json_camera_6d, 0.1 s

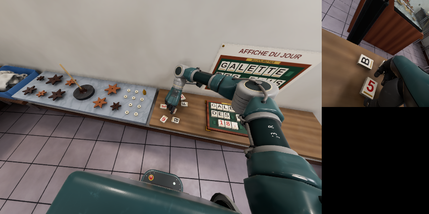R 81 10 666, 1 57 82, -46 73 -50, 33, tips 15 14 124, 15 80 125, 6 44 74, -10 40 66, -21 39 59. Base. Camera 1466, 0 -56 -83
{"arm": {"position": [0.081, 0.010, 0.666], "rotation": [0.887, 0.377, -0.266, -0.462, 0.731, -0.502], "gripper": 0.033, "thumb": [0.015, 0.014, 0.124], "index": [0.015, 0.080, 0.125], "middle": [0.006, 0.044, 0.074], "ring": [-0.010, 0.040, 0.066], "little": [-0.021, 0.039, 0.059]}, "base": [0.000, 0.000, 0.000]}

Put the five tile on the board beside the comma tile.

{"arm": {"position": [0.080, 0.016, 0.675], "rotation": [0.891, 0.367, -0.268, -0.454, 0.736, -0.502], "gripper": 0.033, "thumb": [0.016, 0.014, 0.125], "index": [0.015, 0.080, 0.125], "middle": [0.006, 0.044, 0.073], "ring": [-0.010, 0.040, 0.065], "little": [-0.021, 0.039, 0.059]}, "base": [0.000, 0.000, 0.000]}
